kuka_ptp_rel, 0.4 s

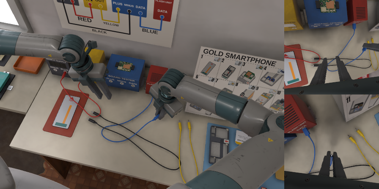R joints 78 47 -97 114 -105 74 -74, 548 -217 73, 5 8 -100, -60 -79 -10, 9. L joints 81 29 -90 110 -97 70 -99, 544 10 141, 0 -31 -95, 1 -95 31, 30. Torso joints 734. Base. Camera 62 -233 985, 52 10 -85, 23 -97 2

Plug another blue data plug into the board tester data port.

R: PTP_REL {A1 -6.34, A2 8.72, A3 5.52, A4 -4.25, A5 16.47, A6 -19.52, A7 -41.39}
R: GRIP(0.0)
L: PTP_REL {A1 -6.19, A2 -3.65, A3 3.81, A4 -2.55, A5 -2.40, A6 -11.46, A7 -1.01}
